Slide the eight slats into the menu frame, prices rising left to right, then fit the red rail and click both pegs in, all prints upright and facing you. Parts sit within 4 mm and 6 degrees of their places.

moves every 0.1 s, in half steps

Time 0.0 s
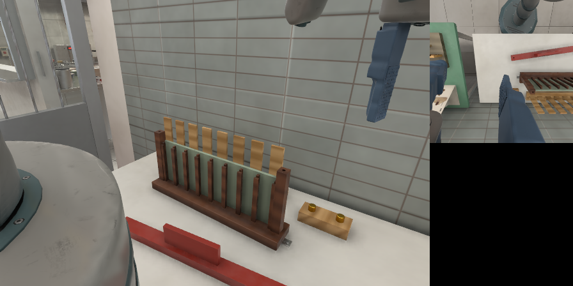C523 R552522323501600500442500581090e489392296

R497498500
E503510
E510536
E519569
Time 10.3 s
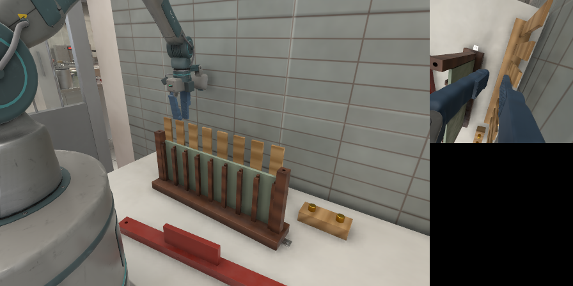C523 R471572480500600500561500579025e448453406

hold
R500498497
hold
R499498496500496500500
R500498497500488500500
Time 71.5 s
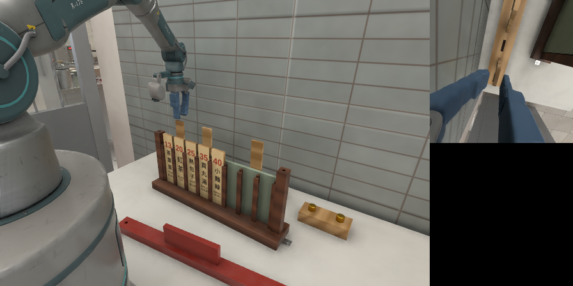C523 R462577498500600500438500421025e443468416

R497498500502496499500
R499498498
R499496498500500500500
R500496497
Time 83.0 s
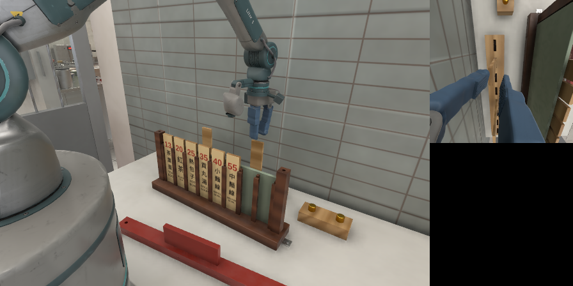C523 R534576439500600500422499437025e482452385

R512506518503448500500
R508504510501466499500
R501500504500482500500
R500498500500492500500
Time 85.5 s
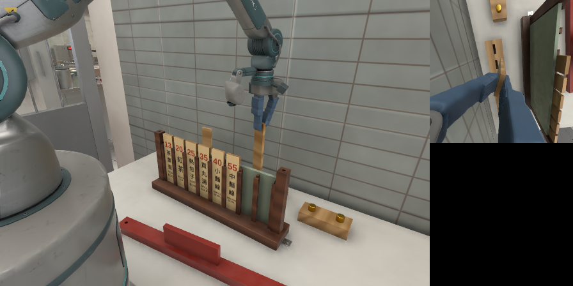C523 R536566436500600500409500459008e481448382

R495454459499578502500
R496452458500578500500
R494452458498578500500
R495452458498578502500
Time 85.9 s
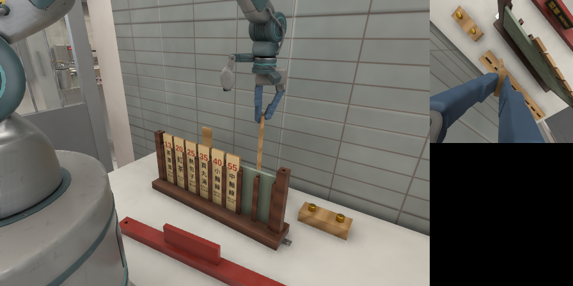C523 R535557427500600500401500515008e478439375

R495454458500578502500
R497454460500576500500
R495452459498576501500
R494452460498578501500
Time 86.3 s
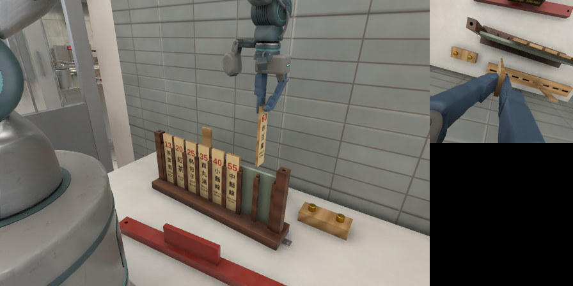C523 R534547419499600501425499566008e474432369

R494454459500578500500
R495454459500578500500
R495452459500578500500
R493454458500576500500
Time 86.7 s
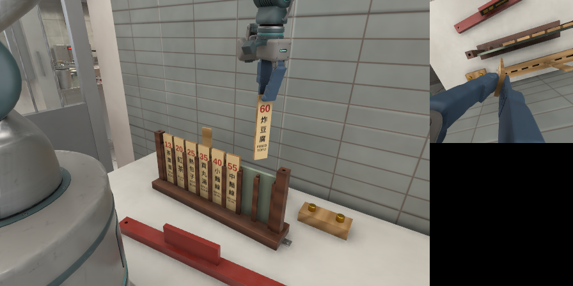C523 R533538411500600502473498596008e470425361

R490456458500576500500
R486460460500578500500
R480468463500578500500
R473480462498576500500
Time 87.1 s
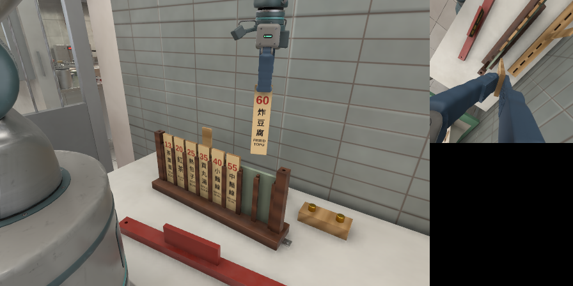C523 R530531402500600502529498596008e464420354

R466498467498570500500
R464516473500558500500
R475524484500536500500
R490522492
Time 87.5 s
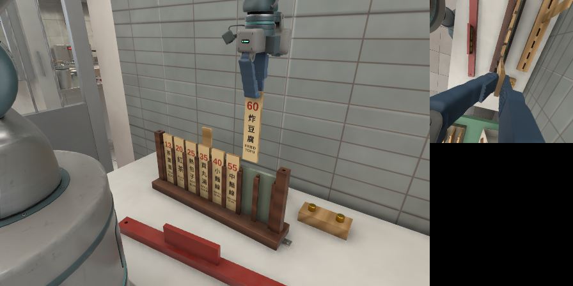C523 R525535398501600502560498580008e460417351

R496514498
R496508498500500500500
hold
hold
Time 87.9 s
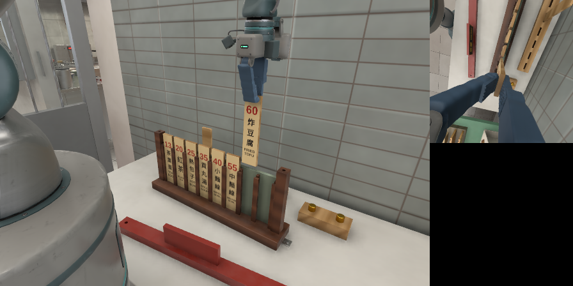C523 R524537398501600502561498579008e461417352

hold
hold
R500508497
R500516497
R500526497
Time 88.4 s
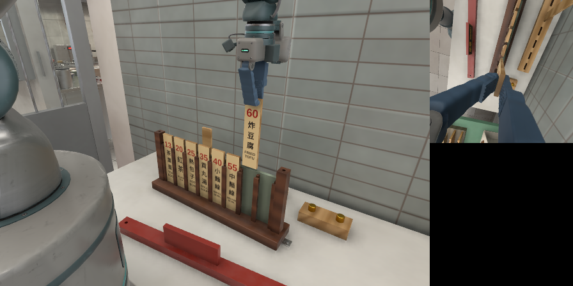C523 R525539398501600502561498580008e462418353

R498532497
R498542497
R497550500
R497570500
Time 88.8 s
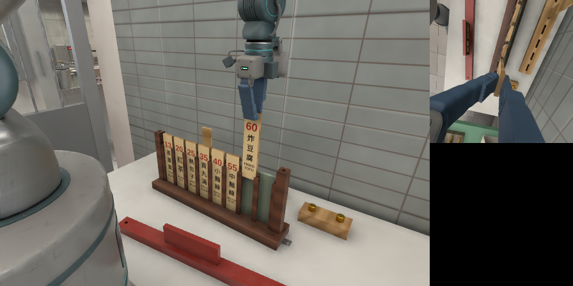C523 R525549398501600502561498580008e466421355

R497588500499502498500
R497598500
R497598500
R496594498
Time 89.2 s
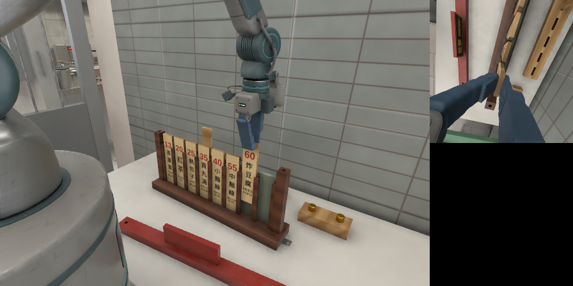C523 R525570398501600501561499579008e476430363

R496582498
R496558498
R497534500
R496514498
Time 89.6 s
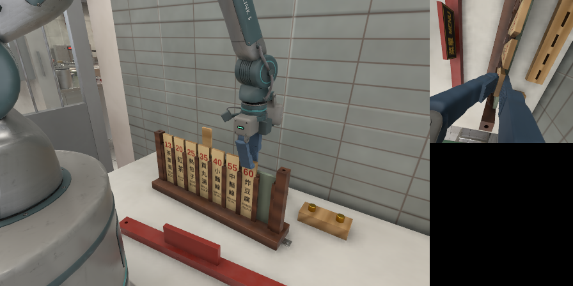C523 R525581398501600501561498579008e482437367

hold
hold
R499504498500500500517
hold
hold
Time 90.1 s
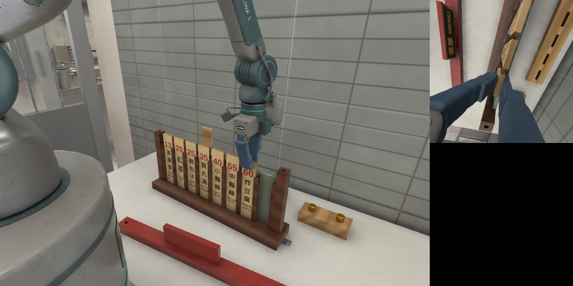C523 R525582398502600501561498579017e482437367

hold
hold
hold
hold
R498496501
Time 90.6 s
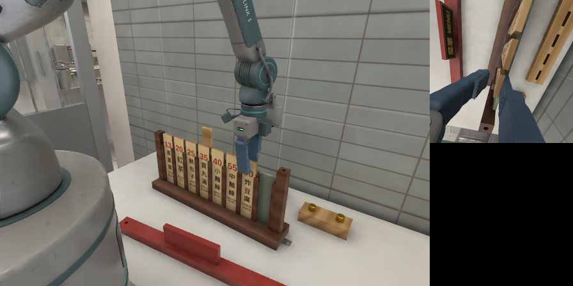C523 R525582398502600501561498579025e482438368

R501492502
R502482503
R501470502500498500500
R496446505500494500500
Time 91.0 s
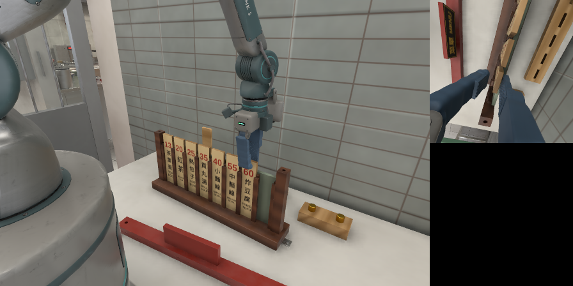C523 R525579399502600501561498579025e481436367

R493428510500486500500
R484440532500462500500
R476466553500438500500
R471486565498426501500
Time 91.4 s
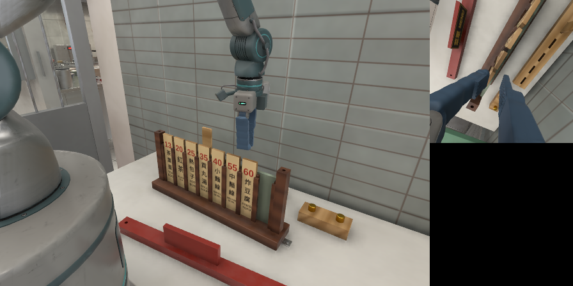C523 R522568407502600501532498595025e474431366

R471490566499424503500
R469494564501424502500
R469496564502424502500
R470500563502424500500
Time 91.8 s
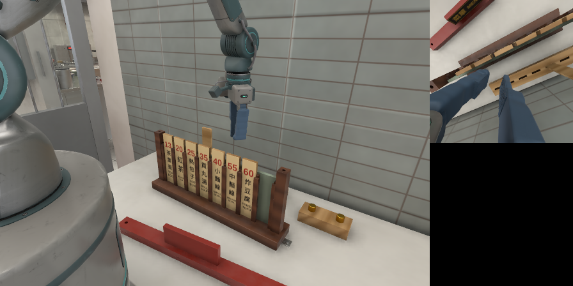C523 R515567421500600501476499597025e471433373

R471502562500424500500
R472504562500424500500
R470508563502424501500
R470510562502424501500
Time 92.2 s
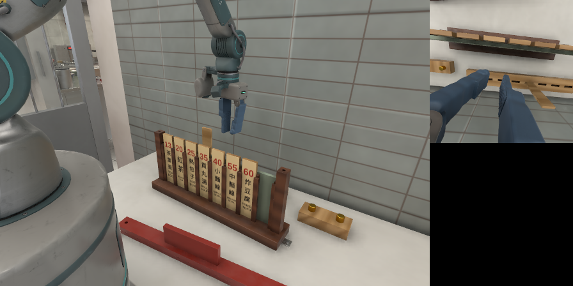C523 R509568434500600501428500570025e468436381

R471512562501424501500
R472510563501424502500
R470510561500426500500
R470510561502426499500
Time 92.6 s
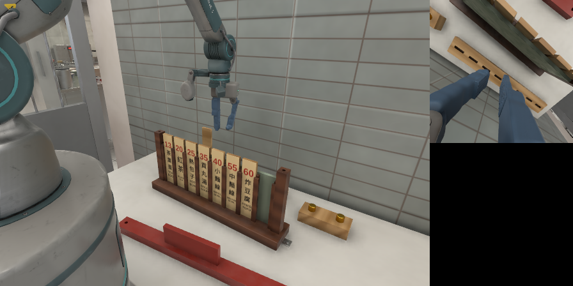C523 R503571448500600500402500521025e465442389

R470512563502424499500
R473512563502424500500
R472512562500424500500
R472510561500424500500
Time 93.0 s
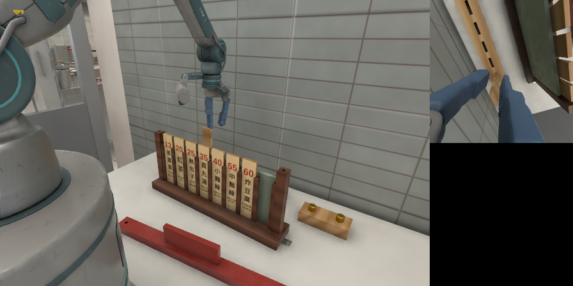C523 R497574462500600500406500466025e462449397

R472510561502426501500
R476510555502430501500
R477510549502438501500
R484504533502458501500
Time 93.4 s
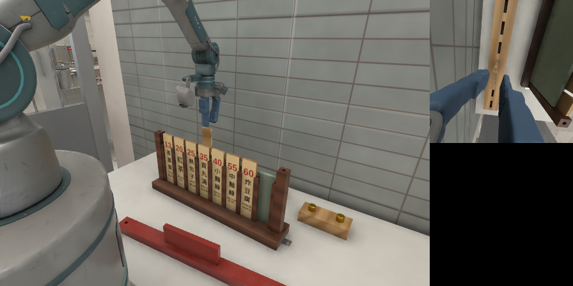C523 R492577474500600500433500426025e460456404

R490500518503476500500
R495498507502488499500
R497498503500494500500
R499498498500498500500
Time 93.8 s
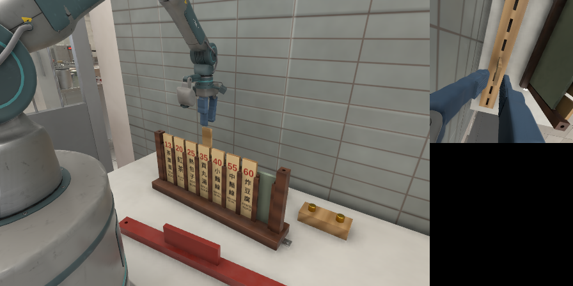C523 R491577476500600500439500421025e459458405

hold
hold
hold
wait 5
R500504497
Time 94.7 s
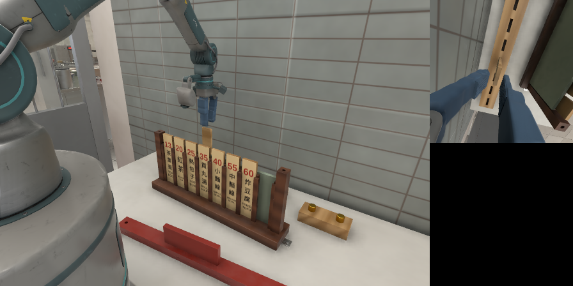C523 R492577476500600500439500421025e459458405

R502514499
R502530499
R502540499
R503536500
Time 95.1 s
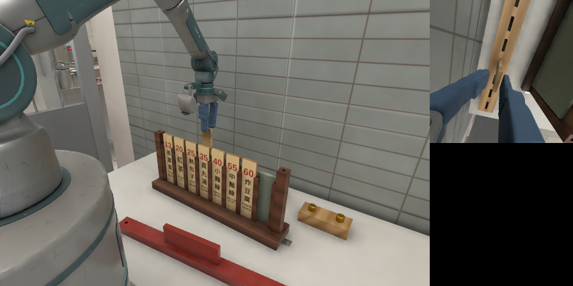C523 R492584476500600500439500421025e460462407

R502520503500500500475
R501508502
hold
hold
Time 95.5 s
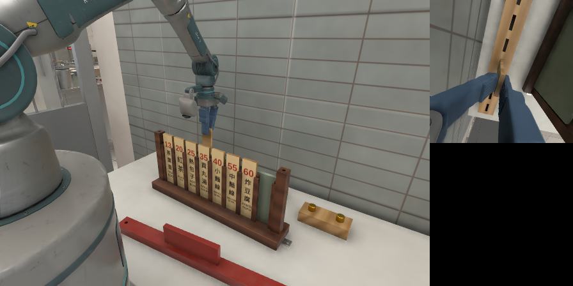C523 R492587477500600499439499421008e461465408

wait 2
R500494497
R500484497
R499466496
R501438492503506500500
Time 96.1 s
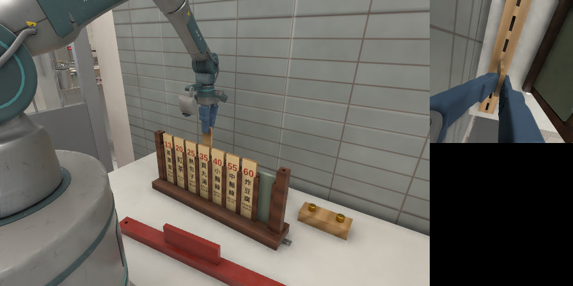C523 R492584477500600500439500421008e460463407

R506416485500516500500
R517408464500540500500
R527412443498562501500
R532416430499576501500
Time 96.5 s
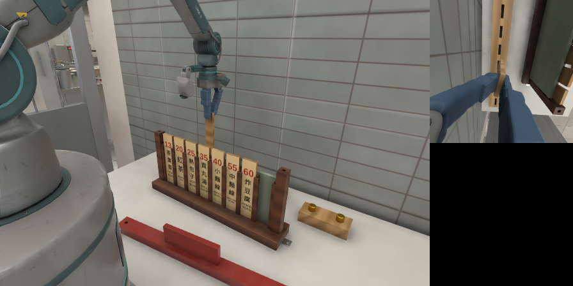C523 R496567470500600501420500440008e460450399

R534418428499580502500
R532418429498580499500
R532418429498580499500
R533418429498580500500
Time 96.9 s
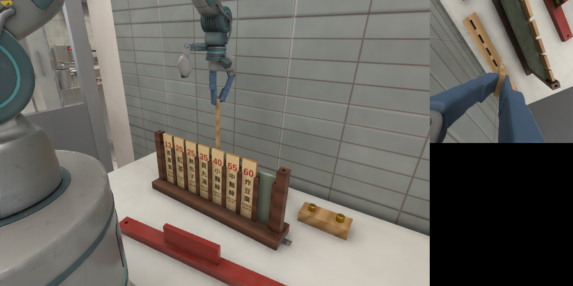C523 R503550456500600501400500494008e460436386

R534420428498578502500
R534420429498578500500
R534422428500580500500
R536432423500580500500
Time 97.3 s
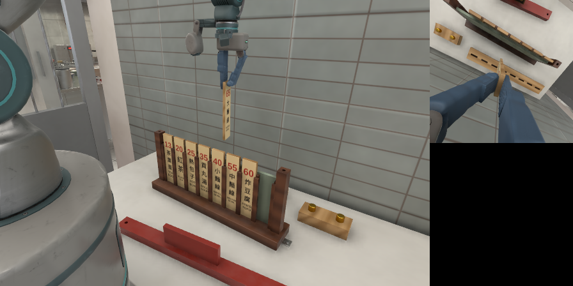C523 R510534441499600501414499550008e459426373

R539444420500578500500
R541458413498578501500
R542470408497580500500
R545484404498580499500
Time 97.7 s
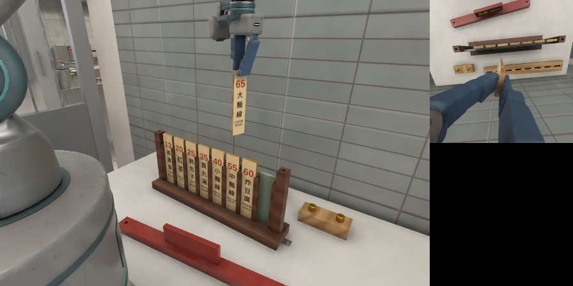C523 R518525423499600502456498590008e459420362

R546494402498578499500
R547496400500578500500
R545498400498580500500
R544502403498580498500
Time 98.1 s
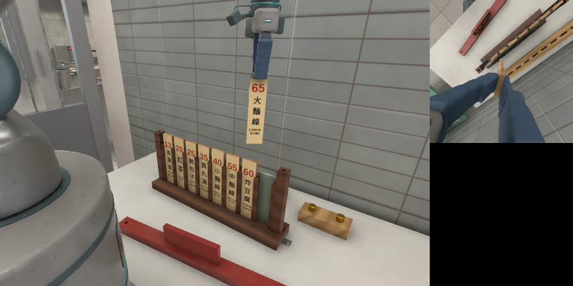C523 R528524403499600502512498599008e460417352

R541510412498576498500
R528534438499564498500
R514554468499550498500
R503552489497528499500
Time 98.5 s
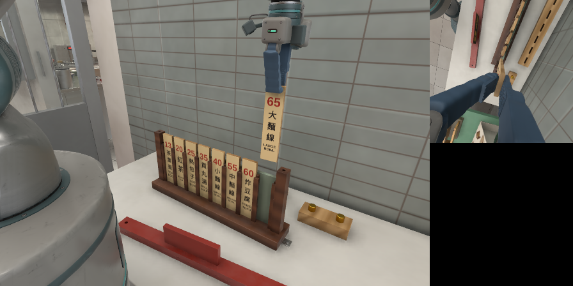C523 R535531389501600502557498582008e464418348

R498534497499510498500
R494516499
R494506499
R498500501500500500500
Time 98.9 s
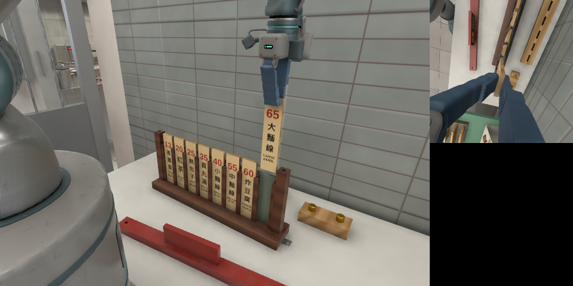C523 R535536389501600501561498579008e466419349

hold
hold
hold
hold
hold
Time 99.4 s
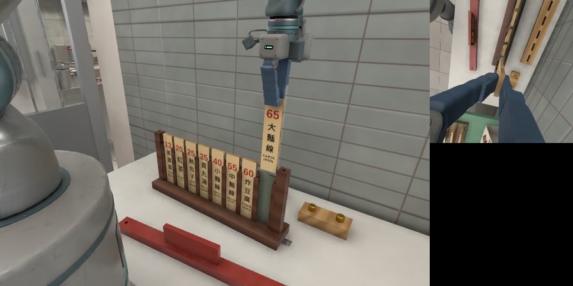C523 R535537389501600501561498579008e467419350

R497498500
R496498501
hold
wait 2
R497506500
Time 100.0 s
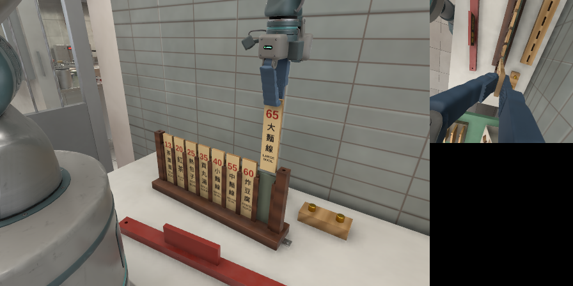C523 R535537390501600501561498579008e466419350

R497516500
R497526500
R497532500
R497542500
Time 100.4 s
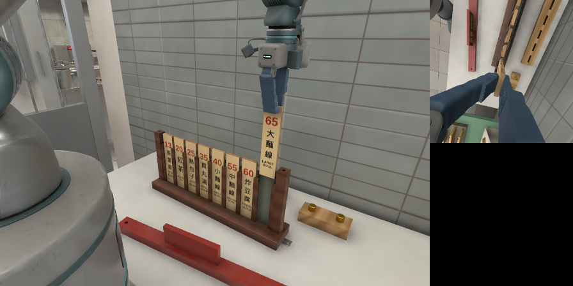C523 R535542390501600501561498579008e469421351

R497552500
R497572500
R497588500
R497598500
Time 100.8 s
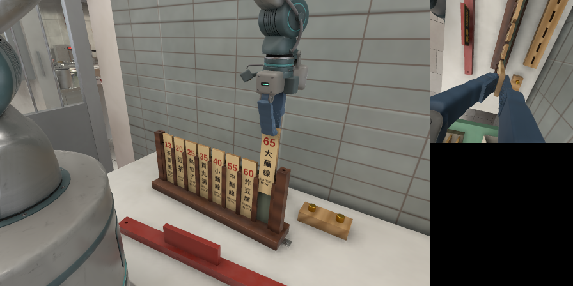C523 R535557390501600501561499579008e476427355

R496598498502500499500
R496592498
R496580498
R496556498
